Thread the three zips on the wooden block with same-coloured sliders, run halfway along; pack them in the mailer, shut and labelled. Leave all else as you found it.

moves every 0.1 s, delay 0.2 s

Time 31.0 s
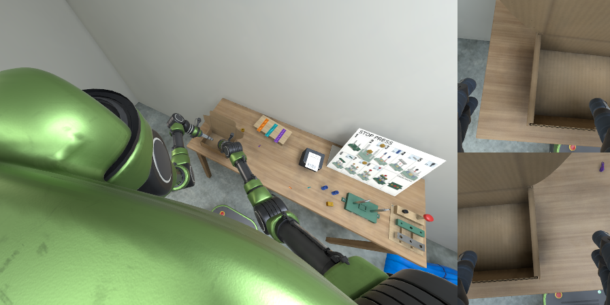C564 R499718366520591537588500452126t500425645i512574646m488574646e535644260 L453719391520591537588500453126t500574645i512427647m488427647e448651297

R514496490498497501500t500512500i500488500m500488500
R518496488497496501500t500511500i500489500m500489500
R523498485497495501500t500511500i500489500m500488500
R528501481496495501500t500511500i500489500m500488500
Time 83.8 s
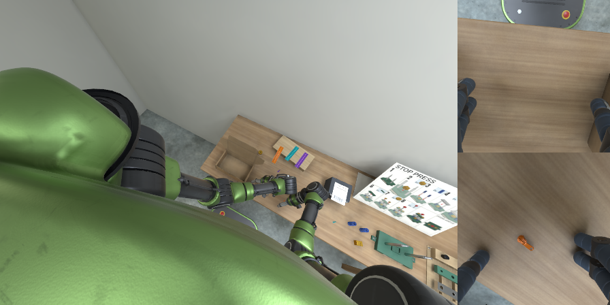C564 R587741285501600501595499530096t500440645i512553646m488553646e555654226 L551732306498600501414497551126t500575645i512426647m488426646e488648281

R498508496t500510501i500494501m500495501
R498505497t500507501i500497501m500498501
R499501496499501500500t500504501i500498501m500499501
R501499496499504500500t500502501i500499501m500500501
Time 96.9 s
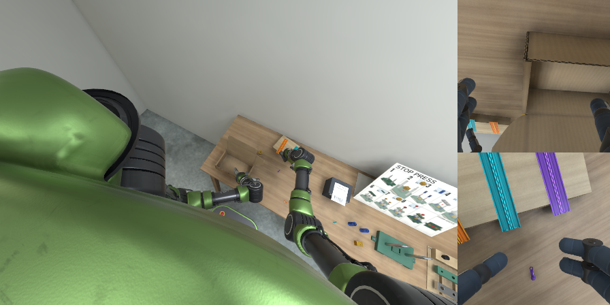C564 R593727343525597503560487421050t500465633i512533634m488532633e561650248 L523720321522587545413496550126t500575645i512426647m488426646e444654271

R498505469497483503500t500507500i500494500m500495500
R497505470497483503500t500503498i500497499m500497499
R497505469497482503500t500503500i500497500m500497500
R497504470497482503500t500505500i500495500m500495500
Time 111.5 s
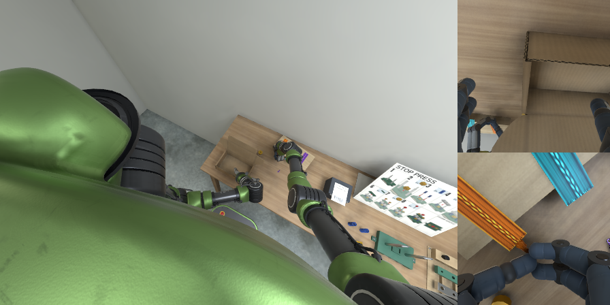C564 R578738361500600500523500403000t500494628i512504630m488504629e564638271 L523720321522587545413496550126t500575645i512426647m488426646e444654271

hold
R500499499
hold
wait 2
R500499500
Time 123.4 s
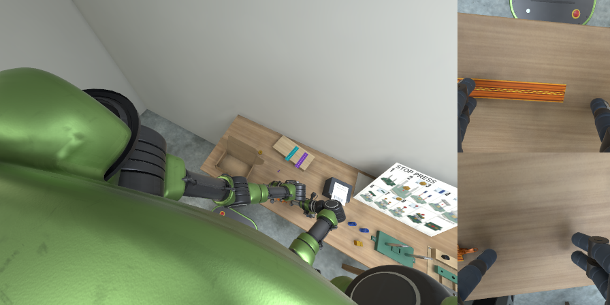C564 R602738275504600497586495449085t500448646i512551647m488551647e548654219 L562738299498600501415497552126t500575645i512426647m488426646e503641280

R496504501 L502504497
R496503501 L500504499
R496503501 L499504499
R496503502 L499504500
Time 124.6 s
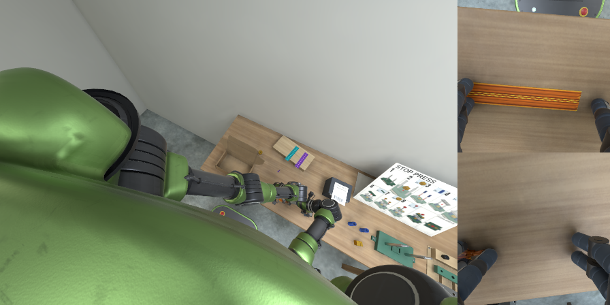C564 R600740276504600497585495448085t500449646i512551647m488551647e549654219 L567742298500600500415500552126t500576645i512425646m488424646e513634281

Li500503501m500504502
R499501500500501500500
R499501501500502500500t500497500 Lt500498501i500503502
R498501502 Lm500505502
R496501503 Lt500497501
R494501503 L494503500
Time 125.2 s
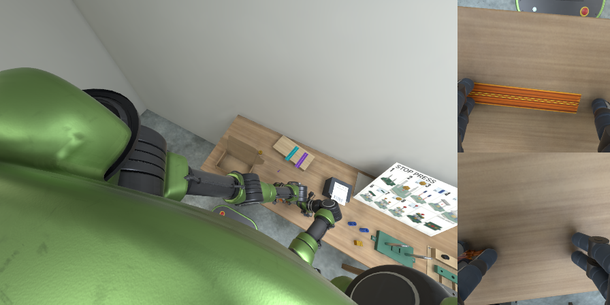C564 R600740277504600497585496447085t500449646i512551647m488551647e549654219 L567741298501600500415500552126t500576645i512425646m488424646e513634281

R494501503 Li500503501m500505502
R494502503t500496499 Lt500497501
R494502504 Lm500505502
R494501504 Lm500505502
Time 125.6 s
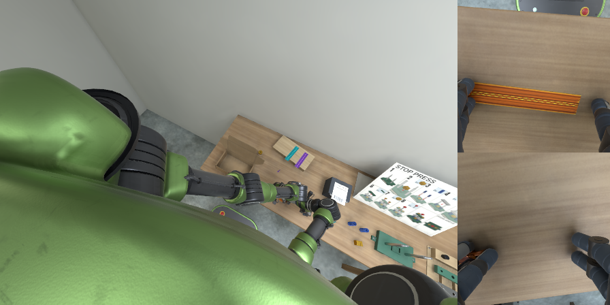C564 R599740278504600497585495447084t500450646i512551647m488551647e549654219 L567742298501600500415501553126t500576645i512425647m488425646e514633281

R493501504t500494500
Rt500493500 Lt500496501i500503501m500505502
R496501502
R499501500t500493500 Lm500506502
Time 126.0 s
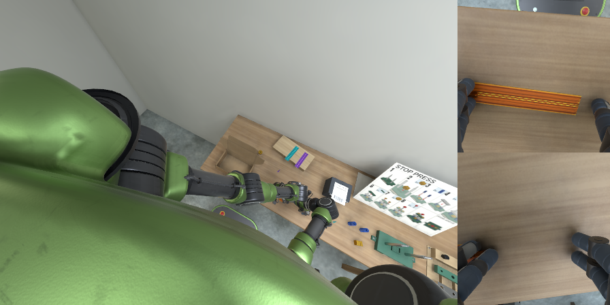C564 R597741279504600497585495447084t500450645i512551647m488551647e548654219 L567742298501600500415501553126t500576645i512426646m488425646e514633281

R502501498 Lt500496502
R504501497t500493499 L493500500
R504501497 L493496500i500504502m500506503
R503501497 L492493501
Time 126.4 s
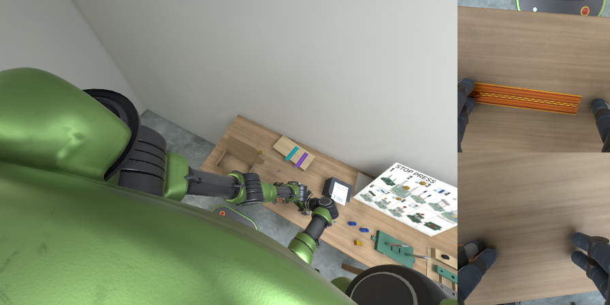C564 R597740279504600498584496447086t500447646i512551647m488551647e548654219 L567742298501600500415501553126t500576645i512426646m488425646e513633281

R502500498 L492494502m500506503
Rt500501500 L493496502t500501500
L495500501t500503499i500499500m500502501
Rt500504501 L497503500i500497499m500498499
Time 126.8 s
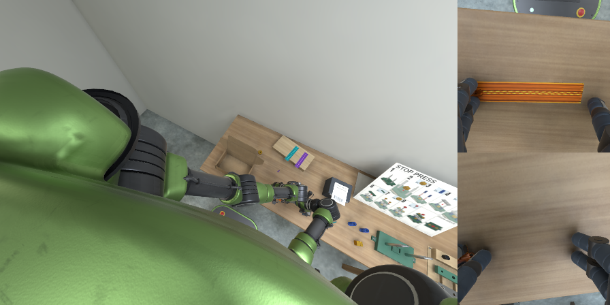C564 R598741278503600497585496447092t500442645i512551647m488551647e548654218 L565740298499600501415498552125t500572647i512429648m488430649e509636280

Rt500504501 L498505500m500497498
Rt500504501 L498505500i500498499m500496498
Rt500504501 L497506500
Rt500504501 L497505499i500500499m500498499
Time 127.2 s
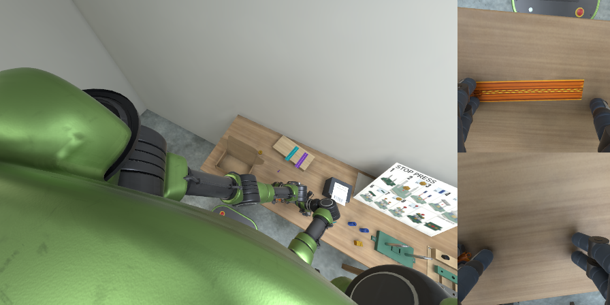C564 R598741278504600497585495447089t500445645i512551647m488551647e548654218 L565741299499600501415498552126t500575646i512426647m488428647e510636280

Rt500504501
Rt500504500
Rt500504500 L496503499i500502501
Rt500504500 Lm500501501
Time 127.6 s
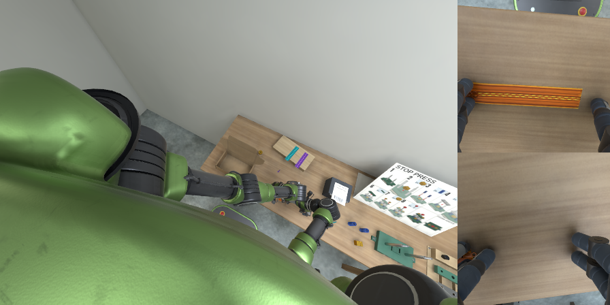C564 R598740278504600497585496447087t500446646i512551647m488551647e549654218 L566742299500600500415500552126t500575646i512424645m488425645e512635281

hold
Li500503502m500502502
Lm500503502
Li500504502m500504502
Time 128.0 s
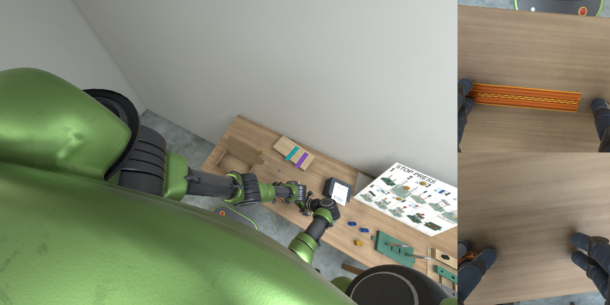C564 R598740278504600497585496447085t500448646i512551647m488551647e549654219 L566742299500600500415500552126t500576645i512424645m488424645e512635281

R500501500 Li500504502
R499501501t500502500 Lm500505502
R498501502 Lt500498500i500505502
R496501503t500501500 Lm500505502
R495501503 Lt500498501
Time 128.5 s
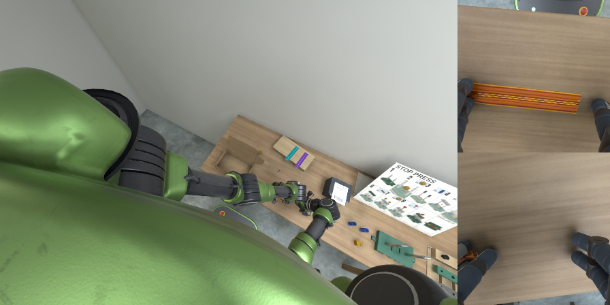C564 R598741278504600497585496447085t500449645i512551647m488551647e549654219 L566741299500600500415500552126t500576645i512425646m488424646e511635281

R494501503 Li500504502m500505502
R494501503t500498500 Lm500505502
R494501503t500497500 Lt500498501i500504503
R494501503t500496500 Lm500506503
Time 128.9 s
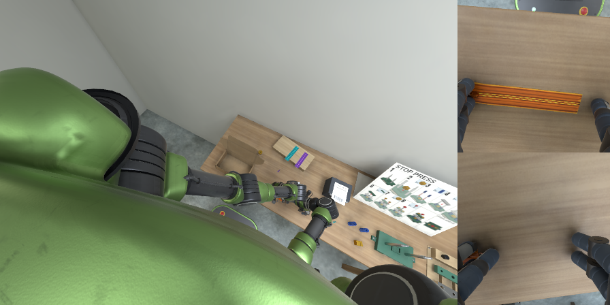C564 R597740279504600497585496447083t500451645i512551647m488551647e548654219 L566741299501600500415501553126t500576645i512426646m488425646e511635281

R494501503
R494501503t500496500 Li500505502
R494501503t500495500
Li500505501m500506502
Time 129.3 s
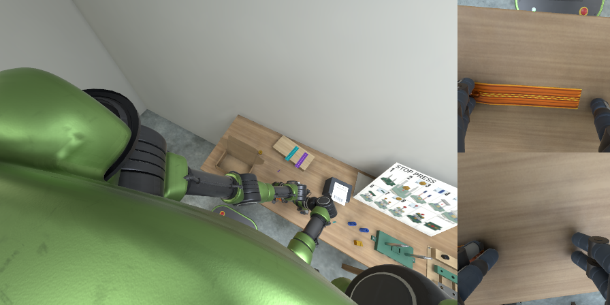C564 R595740280504600497585495447083t500450645i512551647m488551647e548654218 L566741299501600500415501553126t500575645i512425647m488425647e511635281

Rt500493500
R500501499t500491500 Lm500506502
R502501498
R503501497t500490499 L494499500i500504501m500507502
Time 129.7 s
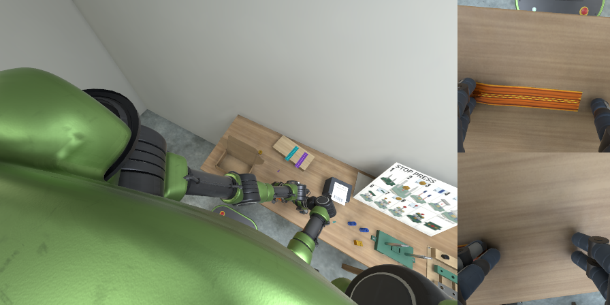C564 R595740281504600498585496447081t500452646i512551647m488551647e548654218 L566741299501600500415501553126t500575645i512427647m488425647e510636281

R502501498t500491499 L493495500
R501501498t500493499 L490494503t500498501
L488495505t500499500
R499500499t500499499 L490498505t500501500i500501500m500502501
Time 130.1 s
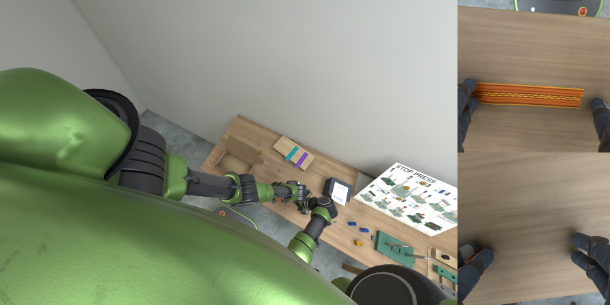C564 R596740280503600497584496447090t500444646i512551647m488551647e547654218 L565741299500600500415500552126t500574646i512428647m488429647e509636281

Rt500501500 L493502503i500497499m500497499
Rt500502500 L497504500i500496499m500495499
Rt500503500 L499505500m500495498
Rt500504500 L499505499i500498499m500496498
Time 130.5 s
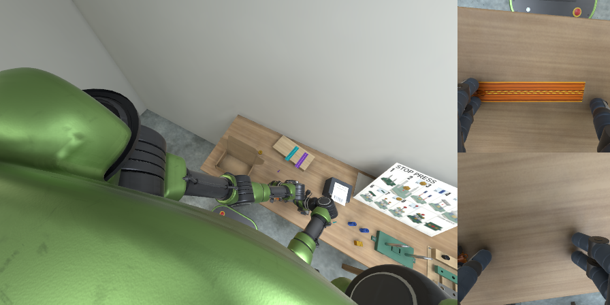C564 R596741279504600497584495447091t500443645i512551647m488551647e548654218 L562740300498600501415498552126t500575646i512429647m488430648e506639280

Rt500504500 L498506499i500499500
Rt500504501
hold
Rt500503501 Li500502501m500500501
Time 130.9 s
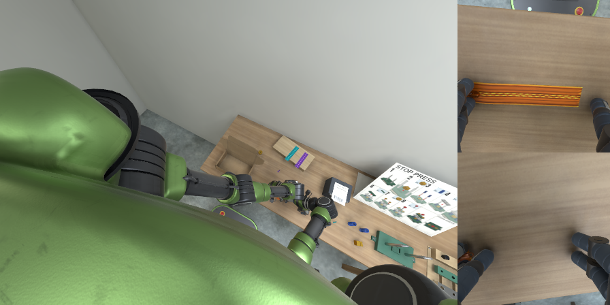C564 R596741279504600497584495447088t500446645i512551647m488551647e548654218 L563741300499600501415499552126t500575646i512424646m488425646e507638281

Lt500500499i500503501m500501501
Rt500503500 L497503499i500504501
Rt500503500 Li500504502m500503502
Li500505502
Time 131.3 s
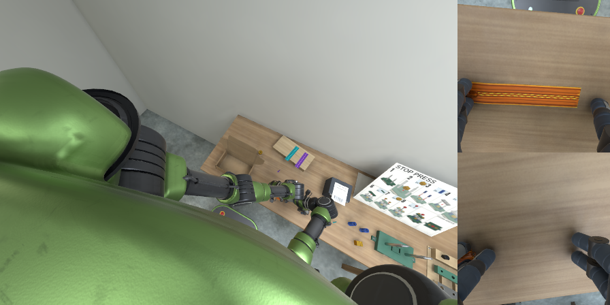C564 R596740279504600497585495447087t500447646i512551647m488551647e548654218 L563741300500600500415500552126t500575646i512423646m488423645e507638281

R500500500500499499500t500503500 Lm500503502
R500501502500497499500 Li500505502m500504502
R499501503500496499500 Lt500499501
R497501504 Li500506503m500505502
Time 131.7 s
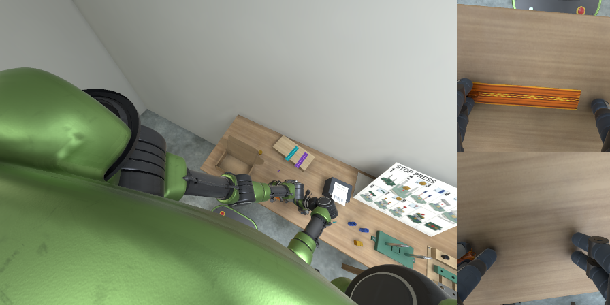C564 R596740279504600497585495447085t500448645i512551647m488551647e548654218 L563741300500600500415500552126t500576645i512424646m488424646e507638281

R496501504t500501501
R495501503t500499501 Li500506503m500505502
R494501503 Lm500505502
R494502503t500496500 Li500506502
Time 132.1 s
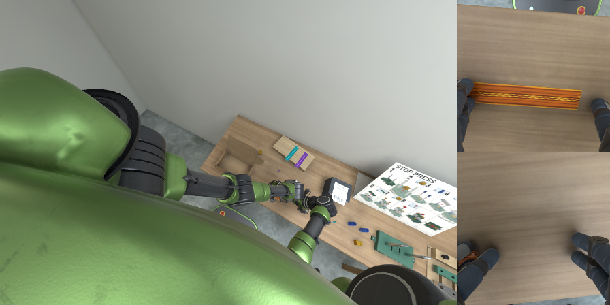C564 R595740281504600498587495450082t500452646i512551647m488551647e549654219 L563741300500600500415500552126t500575645i512425646m488425646e507638281

R493502503 Lm500505502
R494502503t500495500 Li500506502
R493502502t500495500 Li500507502m500506502
R494502502t500494500
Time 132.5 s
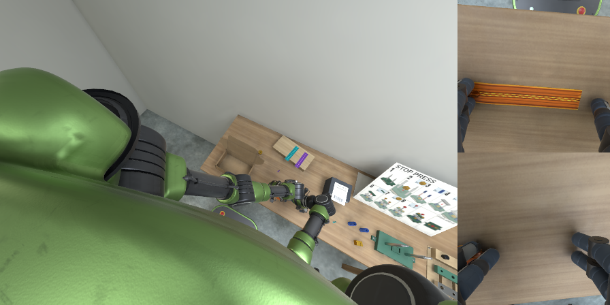C564 R594740282504600498586495450083t500451646i512551647m488551647e548654218 L563741300500600500415500552126t500575645i512425646m488425646e507638281

R494502502
Rt500493499
R497502500t500492499 Lm500506502
R500501499t500490499 Lt500498501i500505502
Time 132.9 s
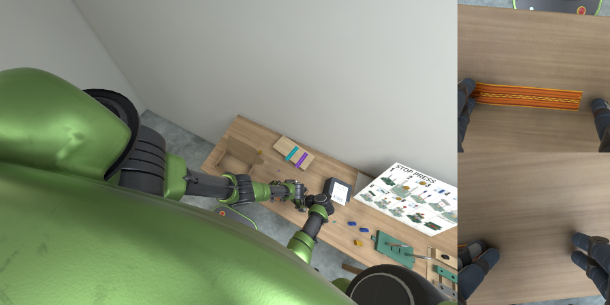C564 R593740283504600498586496450082t500452646i512551647m488551647e548654218 L563741301500600500415500552126t500575645i512427647m488425646e506638281

R502500497 L496501500
R504498496t500490499 L496497500
R506496495t500492499 L494493501i500504502
R509493493 L491489502
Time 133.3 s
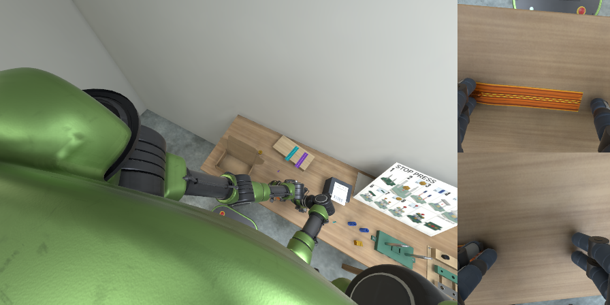C564 R593740282504600498586496450087t500447646i512551647m488551647e548654218 L563741300500600500415500552126t500575646i512427647m488426647e506638281

R512492492t500503500 L486487505t500501500
R513492491t500506501 L479486510t500501499i500497499m500497499
R512494492 L479488511i500496498m500496498
L485492508i500496498
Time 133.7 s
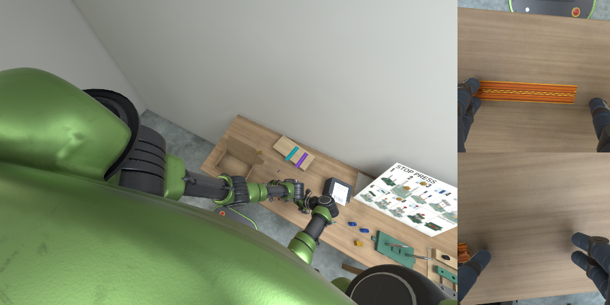C564 R596738279504600498586495450091t500443645i512551647m488551647e547654218 L560738301498600501415498552126t500574646i512431649m488431648e502641280

Rt500502500 Lm500497499
hold
Li500499500
hold
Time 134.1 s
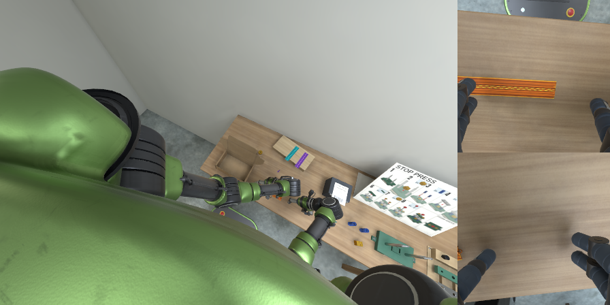C564 R600737278505600498586495450086t500447646i512551647m488551647e548654218 L556735304498600501415498552126t500575645i512427647m488426646e494645280

R497499500 L499501499
R489500505 L502505497500499500500
R482501509500501500500 L505510495
R484502509 L508510493
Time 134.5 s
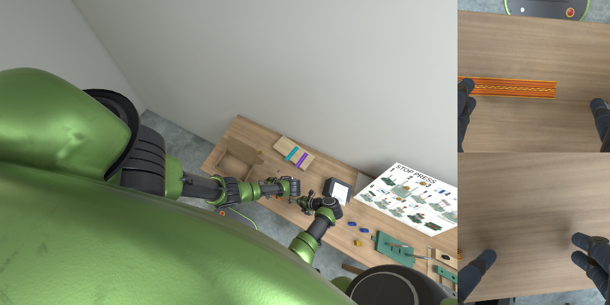C564 R599737278505600497586495450086t500448646i512551647m488551647e548654218 L556736304498600501415497552126t500575645i512426647m488426646e494645280

R490503505 L509507493500499500500
R496504501 L506505495
R498504500 L503504498
R498504500 L500505499
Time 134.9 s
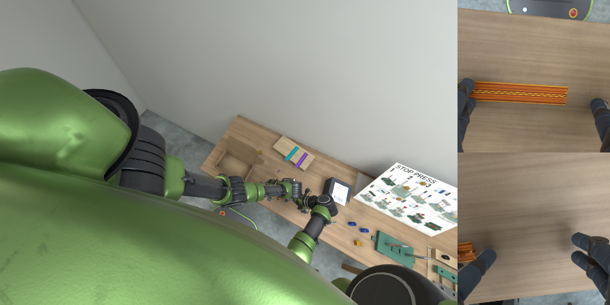C564 R595738281505600497586495449086t500448646i512551647m488551647e547654217 L559739302497600501414497551126t500575645i512426647m488426646e500642281

R498503500 L499505500
R497503500 L498505500
R498502500 L499505500
R498502501 L498505500
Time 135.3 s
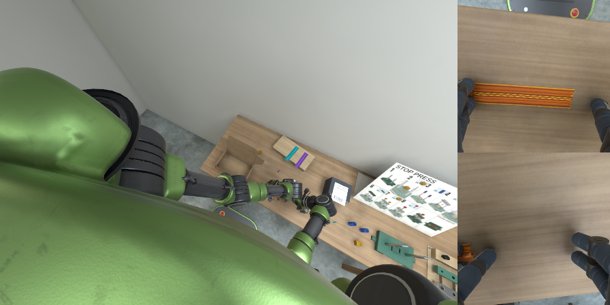C564 R594740281504600497586495449086t500448646i512551647m488551647e547654218 L559741302497600501414497551126t500575645i512426647m488426646e502641281

L498505499
hold
Lm500502501
R499500500 L497504500i500502501
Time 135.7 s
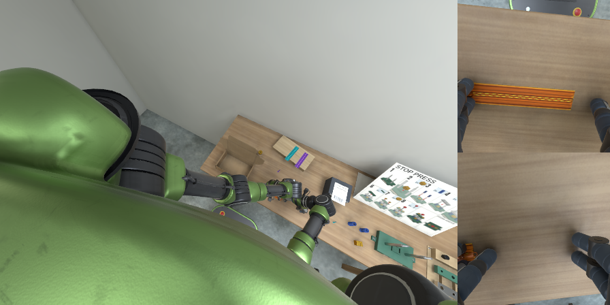C564 R594740281504600497586495449085t500448646i512551647m488551647e548654218 L560741302499600500414499551126t500575645i512425646m488425646e503641281

Rt500499500
Li500503501m500503501
hold
R498501500
R497501502 Lm500503502
R495501503 Li500503501
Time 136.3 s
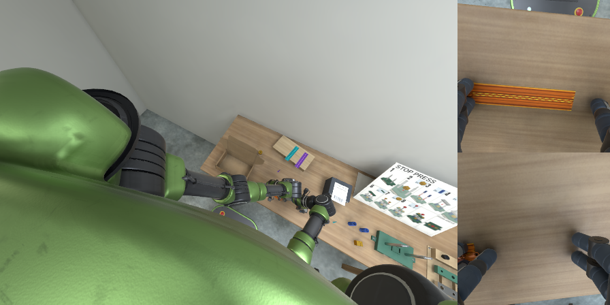C564 R594740281504600498586495449085t500448646i512551647m488551647e548654218 L560741302500600500414500551126t500575645i512425646m488425646e503641282

R494501504t500498500 Lm500504502
R493501504 Lt500500501i500504502
R493501503
R493501503
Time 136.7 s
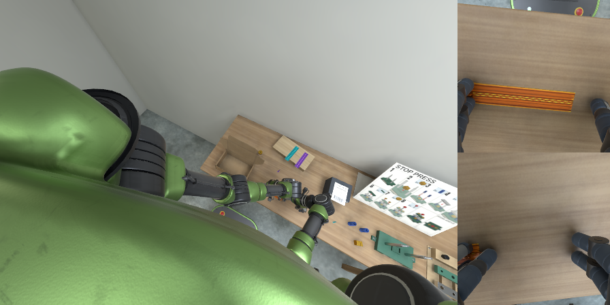C564 R593740283504600498586495449085t500449646i512551647m488551647e548654218 L560741302500600500414500551126t500575645i512425646m488425646e503641282

R493501503 Lm500504502
R493501503t500496500
Rt500495499 Lm500504502
R498501500
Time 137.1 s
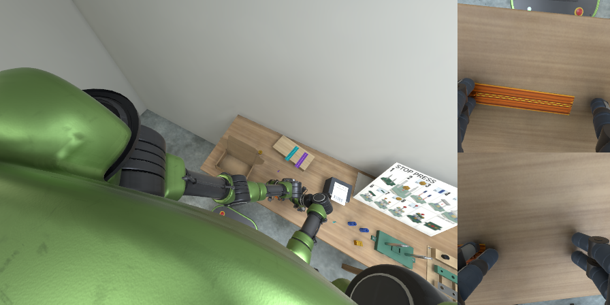C564 R591740284504600498586495449084t500450646i512551647m488551647e548654218 L560741302500600500414500551126t500575646i512426646m488425646e503641282

R502501497t500495499
R505500496t500495500 Lt500499500m500505502
R506500496t500496500 Li500504502
R505499496 L496502500
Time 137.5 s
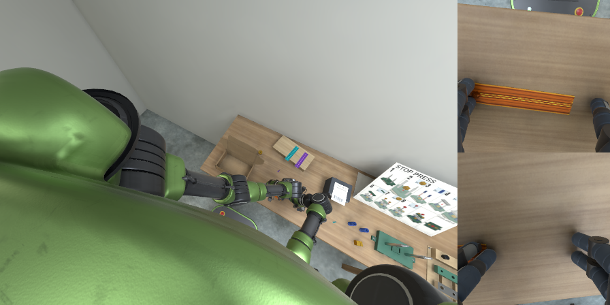C564 R591741283504600498586495449087t500447645i512551647m488551647e548654217 L560741302500600500414500551126t500575646i512426646m488425647e503641282

R505498497 L496498500t500500499
R505495497t500501500 L495493501
R506493496t500503501 L492489502
R507491494 L486487506
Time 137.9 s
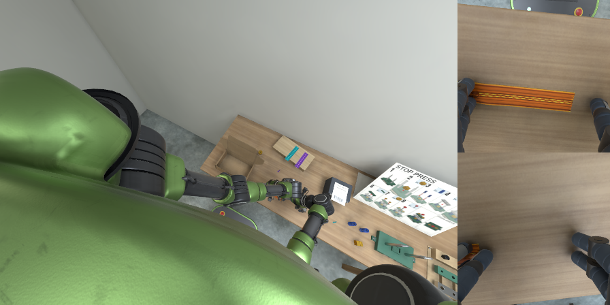C564 R593740282504600498586495449090t500444645i512551647m488551647e548654218 L560741302500600500414500551126t500575646i512426647m488426647e502641281

R508492493t500503500 L479486510i500499499m500499499
R507493494 L478488511t500500501i500497499m500497499
Li500497498m500496498
L493496503i500498499m500497499
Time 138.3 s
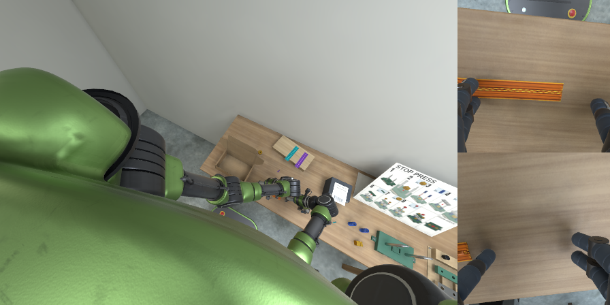C564 R595738280504600498586495449087t500447646i512551647m488551647e547654217 L555737304498600501414498551126t500575645i512429648m488430648e496644281

hold
hold
hold
R501499498501492498500t500496500i500504500m500504500 L495499501502493498500t500496500i500504500m500504500
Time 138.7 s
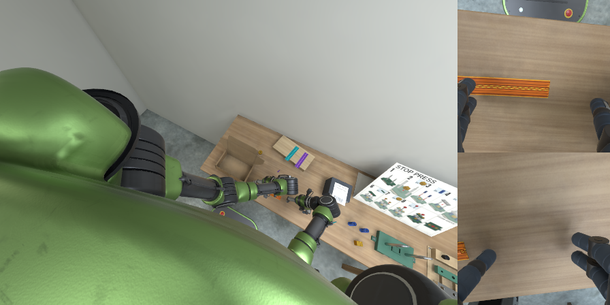C564 R597737280504600497586495449086t500448645i512551647m488551647e548654218 L553735305498600501414497551126t500575646i512427647m488426647e491646281

R504498497503485497500t500488500i500512500m500513500 L491497503503485495500t500488500i500512500m500512500
R504497496505477495500t500480500i500517500m500517500 L490496504504477494500
R503497497505473495500t500482501i500518500m500518500 L493496503504473493500t500490499i500510499m500511499
R500497498504468494500t500487500i500513500m500513500 L496497501503468493500t500490499i500510499m500510499
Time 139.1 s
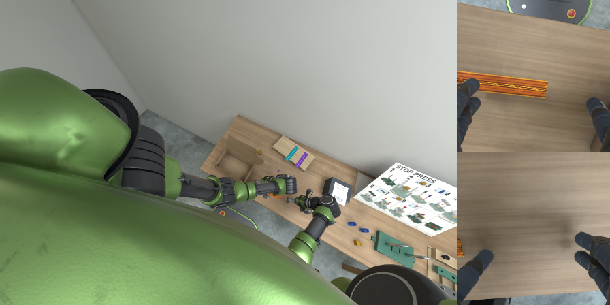C564 R597737279506600499589494455093t500444645i512555647m488555647e547654218 L552735306499600503411498545123t500571646i512431647m488431647e489647281

R498497500503463493500 L499497500502463492500t500490500i500510500m500511500
R495497501501459493500m500502500 L501497499501459491500t500498500i500502500m500502500
R494497500499457493500 L503497499500458491500t500491501i500507501m500507501
R495497499498457493500 L503497498498457492500t500499500i500501500m500501500
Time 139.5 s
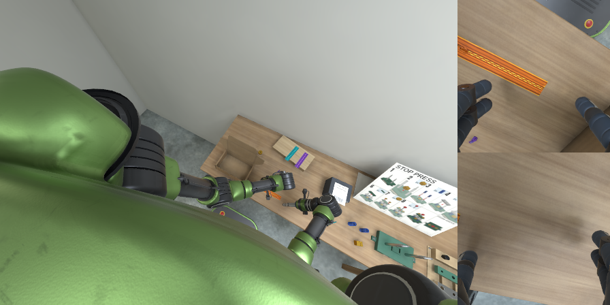C564 R598736279512599509599488494126t500425646i512574647m488574647e548654218 L551734307507599508400506505093t500556646i512446647m488446646e486649281

R496497498496457493500 L504496498497457492500t500492500i500507500m500507500
R497497498495457494500 L504496498496456493500t500500499i500501499m500501499
R499498497494457494500 L504496499496457493500t500495500i500504500m500504500
R500499497494457495500 L503497499495456494500t500502500i500499500m500498500
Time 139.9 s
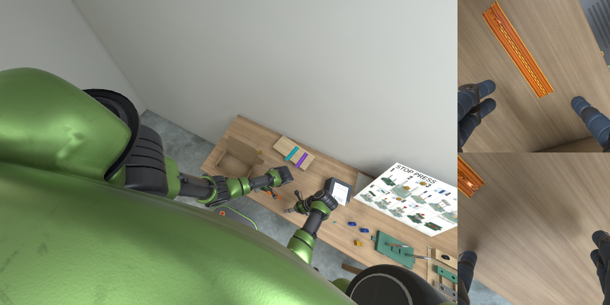C564 R597735279515598513588481543126t500424646i512574647m488574647e548654217 L553733306512599511411515457084t500551646i512450647m488450647e483649283

R501500496493457495500 L502497499495457494500
R502501496493457495500 L501498499494456494500i500498500m500498500
R503501496493456495500 L500498499494457494500
R505502497493456496500 L499499499494456495500
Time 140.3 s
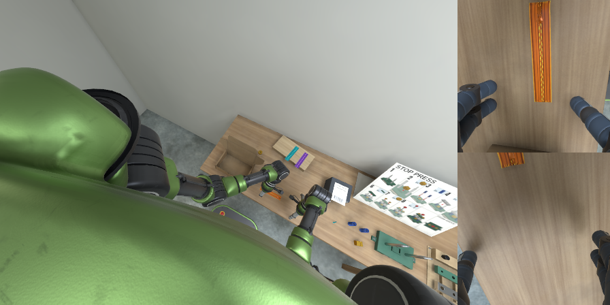C564 R597735278514598513555481581126t500424646i512574647m488574647e549654218 L554732306513598512445517418085t500552646i512450647m488449647e480650283

R505503497492456497500 L499499500494457496500
R506504498492457497500 L498501500493456497500
R506505498492457497500 L497502499493457497500
R506506498492457498500 L497503499493456498500
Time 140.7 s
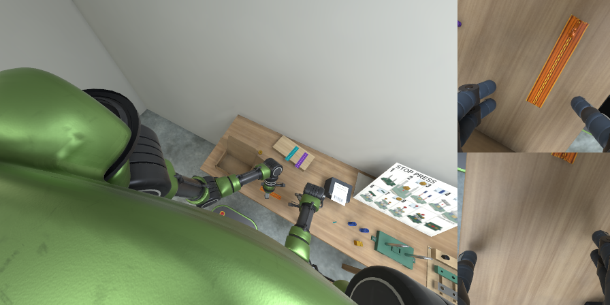C564 R599736277512598512513486598126t500424646i512574647m488574647e549654218 L554732306512599512487514402086t500552646i512449647m488449647e474652282

R506506498492457499500 L497503498493457499500
R506507499493457500500 L498504498493457500500
R505507499493458500500 L498504497494459501500
R503506500493462501500 L499504498494462502500
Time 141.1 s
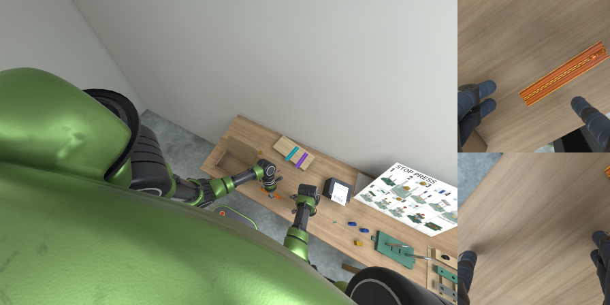C564 R602738276508599508458496591126t500424646i512574647m488574647e549654217 L554733306508599508542504410086t500552646i512449647m488449647e468653280

R501504501494467501500 L501503497495467503500
R499503502494471502500 L503503496495471504500
R498502502495476503500 L505502496496475504500
R498501502496484502500 L504501496497483503500
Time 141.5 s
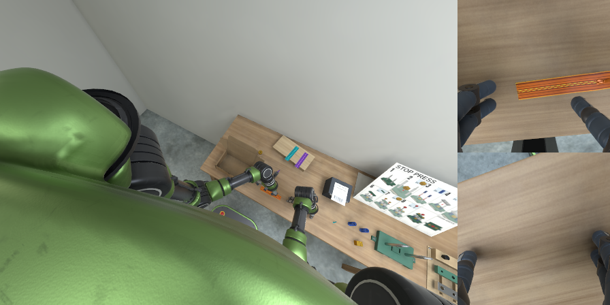C564 R603740277504600503423501564126t500424646i512574647m488574647e548654216 L554734305502600504577501436086t500552646i512449647m488449647e464654278

R498501500498492501500
L500499499
R499500499500499500500i500500499
R499500499
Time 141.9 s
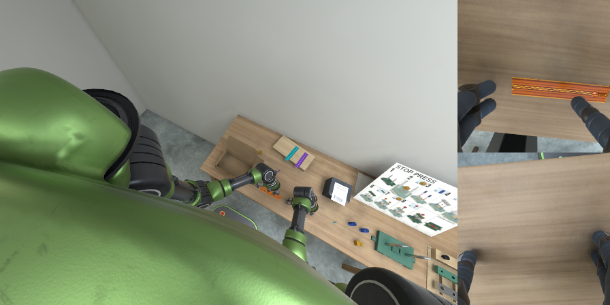C564 R603741277502600499413502550126t500424646i512574647m488574647e548654215 L555735304498600500587502451086t500552646i512449647m488449647e465654278

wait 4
Rt500496498i500505499m500505498
Rt500486492i500514493m500514492
Rt500478486i500523487m500523486
Rt500477483i500523484m500524484
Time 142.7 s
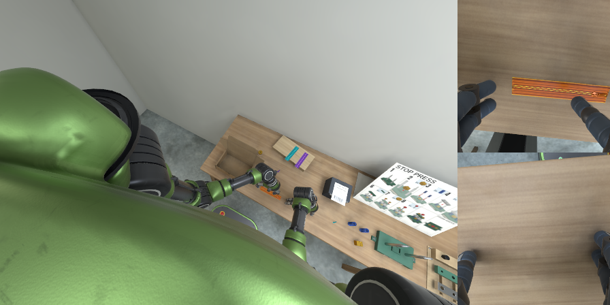C564 R602741277501600499413501549126t500423645i512577645m488576646e548654215 L555735304498600500587502451086t500552646i512449647m488449647e465654278

Rt500484487
Rm500509493
Ri500504497
hold
